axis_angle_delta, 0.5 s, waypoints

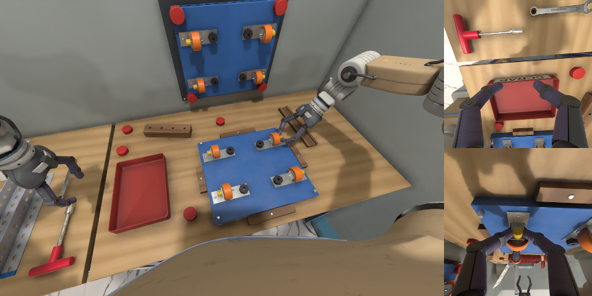R 427 -348 62, 0 57 -82, -100 0 0, 16, tips 0 -16 144, 0 16 146. L 348 322 143, 0 0 -100, 100 -3 0, 53, tips 0 35 146, 0 -35 146. Base. Camera 91 -18 552, 56 -14 -81, -25 -97 0

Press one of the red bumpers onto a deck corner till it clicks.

right position: 3.3 2.3 5.0; rotation: -0.28 0.20 -0.94 14.3; gripper: 5.3; thumb: 0.0 -1.9 0.1; index: 0.0 1.9 0.1
left position: 0.0 -0.2 0.1; thumb: 0.0 -0.1 0.0; index: 0.0 0.0 0.0
